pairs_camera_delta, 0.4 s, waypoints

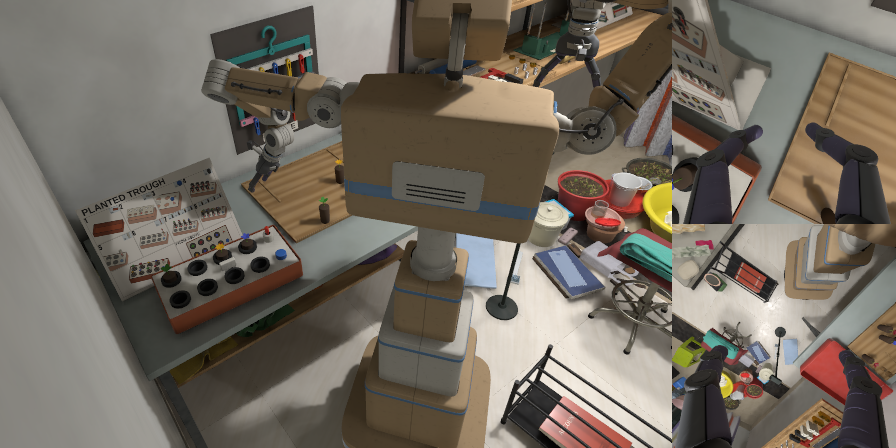R 579 -337 1241, 5 75 66, -95 -17 27, 126, tips 0 -74 146, 0 74 147. L -253 -134 1619, -37 52 77, 49 -59 64, 50, tips 0 33 146, 0 -33 146. Base. Camera 1127, -5 -75 -66

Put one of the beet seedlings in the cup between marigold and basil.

R: position x=+0 y=+0 z=+0 rotation rx=+0.0 ry=+0.0 rz=+0.1 | L: position x=+114 y=-63 z=+73 rotation rx=+1.9 ry=+16.7 rz=+15.9 grip=+1 thumb thumb_x=+0 thumb_y=+0 thumb_z=+0 index index_x=+0 index_y=+0 index_z=+0 | base forward=+0 left=+0 turn_left=+0.0
